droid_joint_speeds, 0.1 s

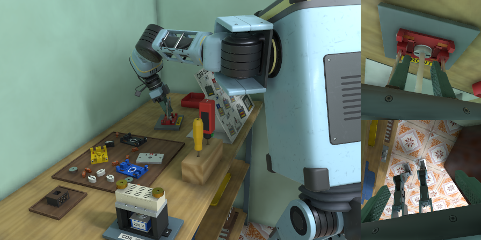R joints 102 37 -57 131 -76 115 -85, 330 -157 301, 0 0 -100, 0 -100 0, 110. L joints -65 141 41 53 150 -68 62, 561 379 59, -14 -38 -91, 94 -33 -1, 35. Torso joints 457. Base. Camera -723 545 572, 91 -15 -39, -18 -98 -4

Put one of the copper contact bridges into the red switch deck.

[-0.03, 0.00, -0.02, -0.01, -0.03, -0.01, -0.02, 0.00, 0.25, -0.10, 0.07, 0.16, -0.15, -0.18, 0.19, 0.68, 0.006, 0.000, 0.000, 0.00]
